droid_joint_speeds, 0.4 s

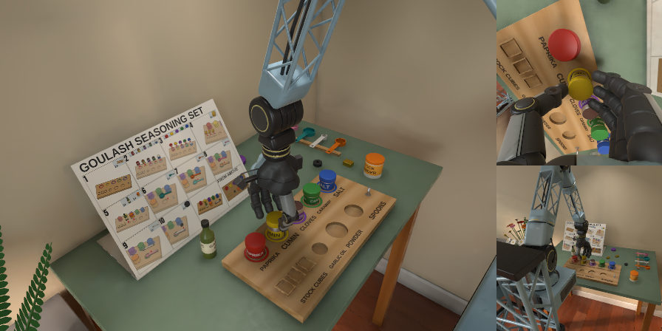R joints -13 37 -9 123 14 22 10, 592 46 89, 0 0 -100, 95 -32 0, 45, tips 0 -32 176, 30 30 178, 0 36 179, -30 30 178. Torso joints 644. Camera 166 518 686, 60 -55 -58, -70 -72 -5

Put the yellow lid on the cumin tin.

[0.02, 0.04, 0.02, -0.01, 0.01, -0.03, -0.01, 0.80, 0.000, -0.002, 0.000, 0.000, 0.000, 0.000, 0.000, 0.003, -0.001, 0.000, 0.002, 0.000, 0.000]
